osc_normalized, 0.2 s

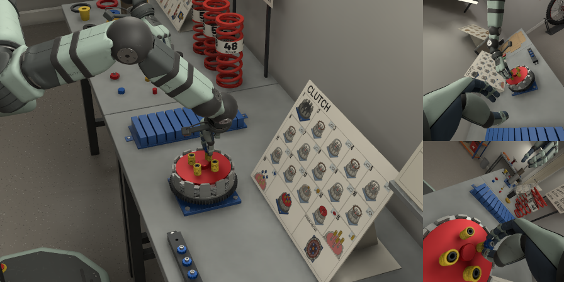R 517 -219 117, -1 0 -100, 14 99 0, 15, tips 12 27 104, 20 54 105, 4 54 105, -9 36 47. L 458 30 253, -5 -26 -97, -51 84 -20, 29, tips 13 -18 105, 20 -60 105, 5 -60 106, -8 -34 55. Base. Camera 95 -1469 1054, 27 78 -57, 94 -33 -1

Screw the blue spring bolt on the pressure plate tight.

[-0.005, 0.008, 0.000, -0.009, -0.004, -0.648, 1.00, 0.000, 0.000, 0.000, 0.000, 0.000, 0.000, 0.000, 0.000, 0.000, 0.000, 0.000, 0.000, 0.000, 0.000, 0.000, 0.000, 0.000, 0.000, 0.28, 0.000, 0.000, 0.000, 0.000, 0.000, 0.000, 0.000, 0.000, 0.000, 0.000, 0.000, 0.000, 0.000, 0.000, 0.000]
